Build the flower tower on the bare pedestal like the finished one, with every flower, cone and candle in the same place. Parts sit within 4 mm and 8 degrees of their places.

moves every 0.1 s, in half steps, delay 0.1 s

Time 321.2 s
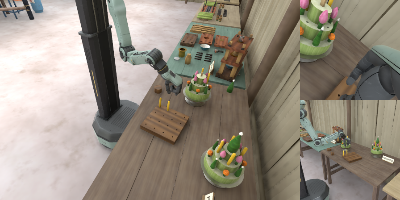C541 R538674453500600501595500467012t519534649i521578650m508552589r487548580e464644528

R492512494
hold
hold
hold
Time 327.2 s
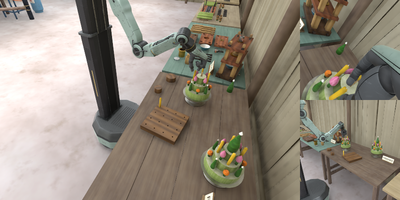C541 R579648491501600500599499516010t519535649i521578650m508551587r486549579e489635526

R414480447500518503500
R399506439500520503500m499501501
R393528436501522502500
R399556439501520502500m500501501
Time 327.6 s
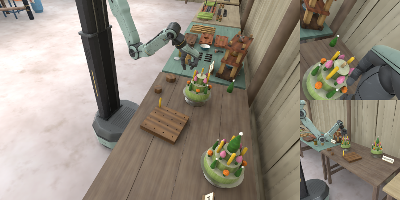C541 R558644479501600500600499501011t519535649i521578650m508552589r486548580e477639523

R410576445500518503500
R415590449498518501500
R418594449498516501500
R420592452500516503500
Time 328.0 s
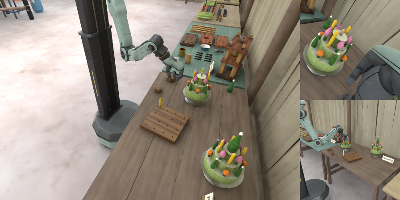C541 R540658469501600500599499488011t519535649i521578650m508553590r486548580e466644528

R427584457500514503500
R450560472498510501500
R474532485498506501500
R490512495
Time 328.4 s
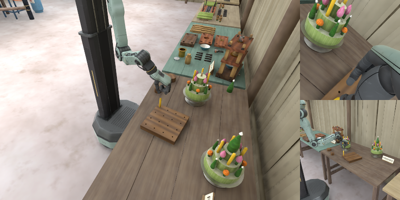C541 R525675460501600501598500478011t519535649i521578650m508553590r486548580e457647534

hold
hold
R500508500
R500518500
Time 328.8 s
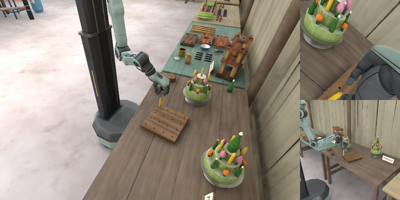C541 R523677459500600500597500477011t519535649i521578650m508553590r486548580e457647534

R500534500
R500546500t500503500i500498500
R500538500t500506500i500494500
R500522500
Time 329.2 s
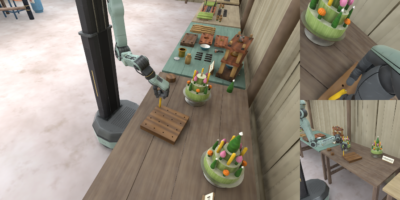C541 R523685459500600501597500477009t519536649i521577650m508553590r486548580e456647536

R500510500t500505500i501494500
Rt500505500i501494500
Rt500505500i501494500
Rt500502499i500497499
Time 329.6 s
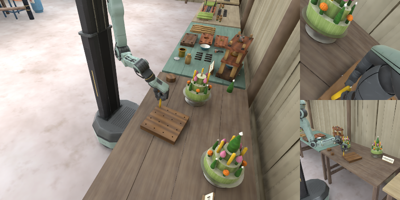C541 R523687459500600500597500477001t519542649i521570651m508553590r486548580e456647537

Rt501506498i501494498m500500498r500500498
Rt501507497i501494497m500499496r500500496
R500498500t501509498i501492498
R500492500t501508498m500500496r500500496
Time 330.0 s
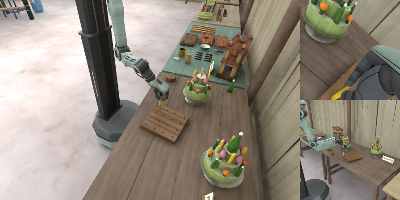C541 R523687459500600500597500477000t519542649i522569650m508553588r486549578e456647537

R500480500m500500496r500500497
R503454500m500500496r500500497
R507428502500498500500m500500496r500501497
R525406508500490500500
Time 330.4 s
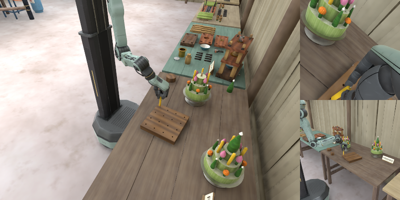C541 R524682459500600500597500477000t519543649i521569651m508552583r486549574e456647536

R543396514500484500500m500501497r500501497
R564398520500478500500
R580408524501472502500
R593424529503466500500m500500499r500501499
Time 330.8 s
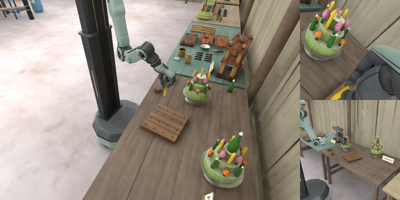C541 R532660462500600499599500488000t519543649i521569651m508553579r486550570e464643526

R604440533502464499500
R611462535502462499500
R613484535502460499500
R613496535502458499500
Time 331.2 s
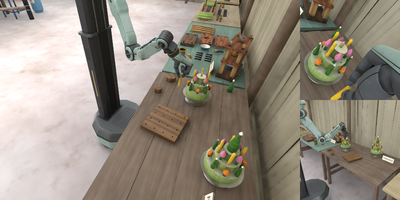C541 R555647469500600500599500516000t519543649i521569651m508553578r486551569e480634515

R612498534499460498500
R600500531500466497500
R580500527500472497500
R551500514500482497500
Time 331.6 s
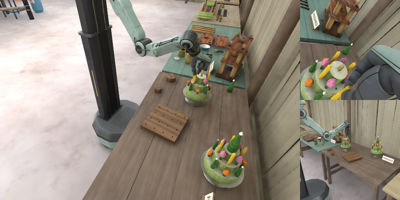C541 R581646476499600500588501547000t519543649i521569651m508553578r486551569e500620510

R526500507500490497500
hold
hold
hold
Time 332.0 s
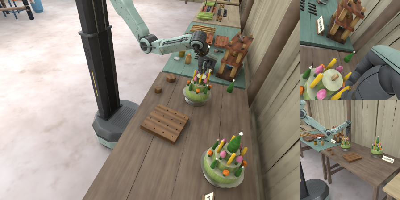C541 R587646478500600500585500553000t519543649i521569651m508553578r486551569e502618509

R500502500
hold
hold
R500502500503500497500
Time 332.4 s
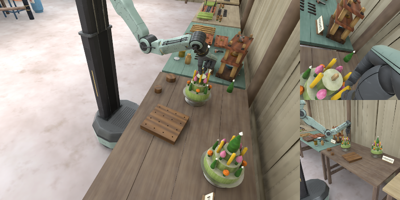C541 R587646478500600500585500553000t519543649i521569651m508553578r486551569e502618510

R500506500506500495500
R500510500505500496500
R500514500
R500518500
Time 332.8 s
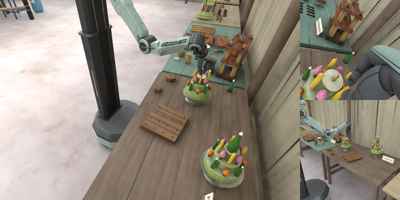C541 R587647478503600503585496553000t519543649i521569651m508553578r486551569e501619509

R500520500
R500520500
R500520500t501505499i501494498
R500516500t500502499i500498499
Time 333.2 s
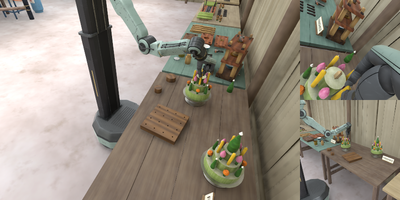C541 R587652478503600503585496553000t519543649i521569651m508553578r486551569e500620510

R500512500t500499500i500501500
hold
Rt500499500i500501500
Rt500499500i500501500
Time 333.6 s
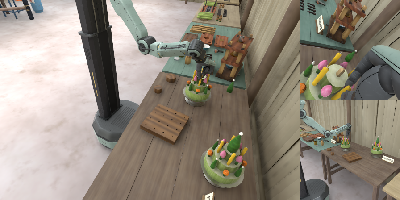C541 R587654478503600503585496553002t519541649i521570651m508553578r486551569e500620510

Rt500497500i499503500
Rt500494500i499507500m500500502r500499503
Rm500498505r500499506
Rm500497506r500499507
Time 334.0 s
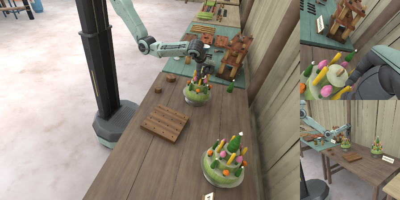C541 R587654478503600503585496553008t519537649i521575651m508553579r486550571e500620510

Rm500498505r500499506
R500498500m500500503r500499504
R500492500m500500503r500499503
R500478500i500499499
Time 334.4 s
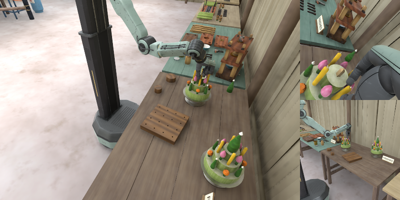C541 R587654478503600503585496553010t519535649i520578651m508551585r486549578e500620510

R501448502500502500500m500501502
R508416504501504502500m499501502
R527396514504514502500
R548388525505524503500m500501502
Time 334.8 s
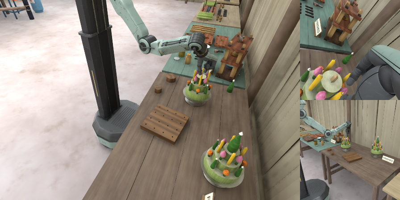C541 R588643478503600503586496551010t519535649i521577650m508551588r486548579e502617509

R567394535508534506500
R580404542510542505500t501499500i500502500m500501501
R591420549511548504500t500495500i499505500
R598436551513554502500t501492500i499508500
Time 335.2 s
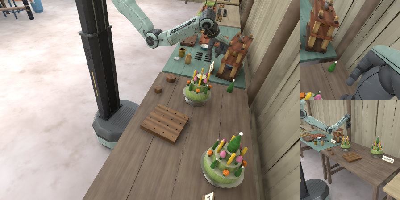C541 R602620485501600509596497528011t519535649i521577650m508552589r486548579e513607510

R605462556514558501500t500490500i499510500
R610484559516560500500
R611498558516562497500
R610502559515562496500
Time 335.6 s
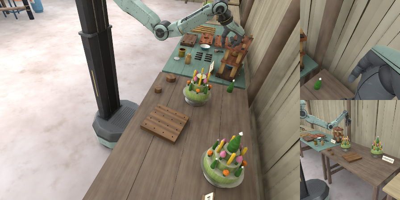C541 R625610498504598520599499484026t519525649i520588650m508552590r486548579e525598519

R607504559513560494500
R603502557511558491500
R589502550508552491500
R575502542506544492500
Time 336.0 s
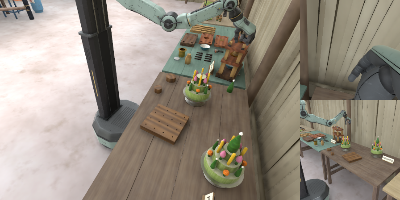C541 R653610512520595526579500438028t519524649i520589650m508552590r486548580e538585535

R554502530505532493500
R533502517502520496500
R515504508500510497500
hold
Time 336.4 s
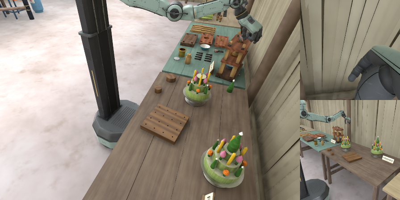C541 R663610517528593524565501424028t519524649i520589650m508552590r486548580e542576539

hold
hold
hold
hold
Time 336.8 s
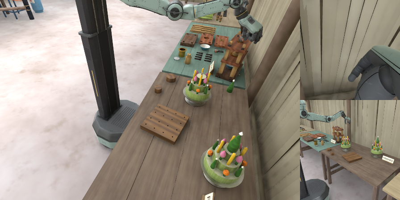C541 R664610518529593524564500423028t519524649i520589650m508552590r486548580e542576540

R499502498
R500508500e500510500
R500518500e500518500
R500526500e500526500
R502530499e500532500
